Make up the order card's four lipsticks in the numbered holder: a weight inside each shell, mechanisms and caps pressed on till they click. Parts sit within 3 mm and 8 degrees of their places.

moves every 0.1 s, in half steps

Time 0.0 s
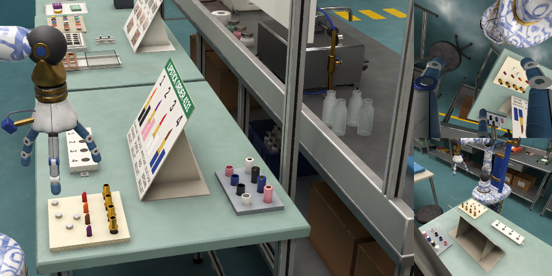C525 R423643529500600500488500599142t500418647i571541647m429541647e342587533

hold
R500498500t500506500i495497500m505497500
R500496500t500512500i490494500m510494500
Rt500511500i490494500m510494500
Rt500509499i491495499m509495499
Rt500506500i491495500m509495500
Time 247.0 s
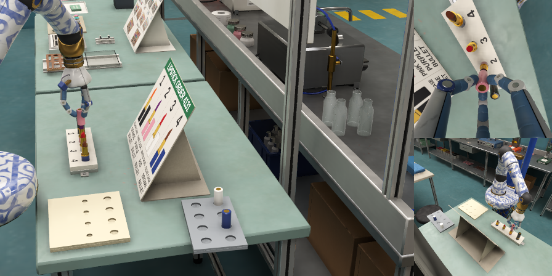C525 R401685699505600498428505569017t500482646i514508647m486508646e386580632

R497516501500500500500
Rt500517491i479488487m522489487
hold
R501498498
hold
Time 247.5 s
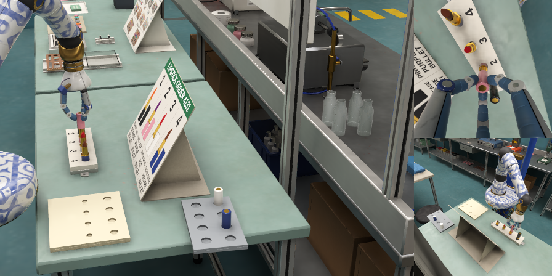C525 R400688698505600498428505569017t500483646i514509647m486508646e386580633

hold
R500502500
R500506500
R500510500
R500510500
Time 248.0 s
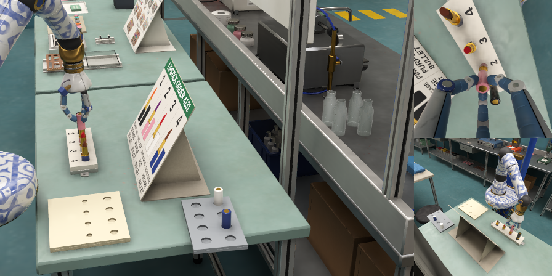C525 R400689699505600498428505569017t500483646i514509647m486508646e386581633

R500510500
R500514500
R500516500
R500512500t500515492i479485486m523489486
R501510498
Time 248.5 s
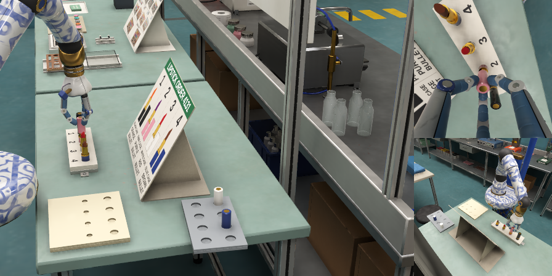C525 R400692699505600498428505569017t500484645i514509647m486509647e387582634

R501510498
R500510500
R498510499
R500510500
R500510500
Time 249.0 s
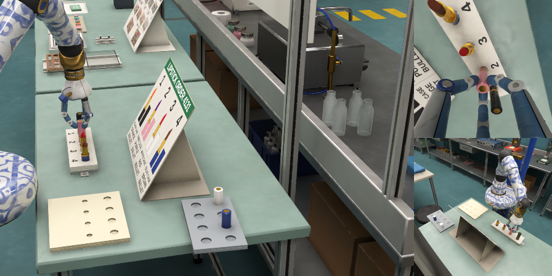C525 R401694699505600498428505569017t500483645i514509647m486509647e388583635

R500512500
R500514500
R500516500
R501520498
R500500500t500516493i478487486m521487487
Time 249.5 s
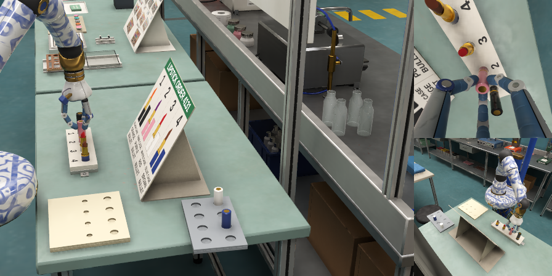C525 R401695699505600499428505569017t500483645i514508646m486508646e388583636

hold
hold
hold
hold
Rm522489487
Rt500513494i484490491m517492491
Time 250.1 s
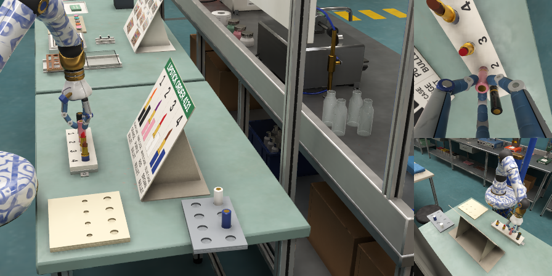C525 R401695699505600498428505569017t500482646i514508646m486507646e388583636

R501502498t500504498i494496497m506497497
R501500498t500499500i501500500m499500500
Rt500499500i501501500
R500500500t500498500i501501500m499501500
R500498500t500498500i502501500m499501500
R500494500t500495500i506503500m495503500
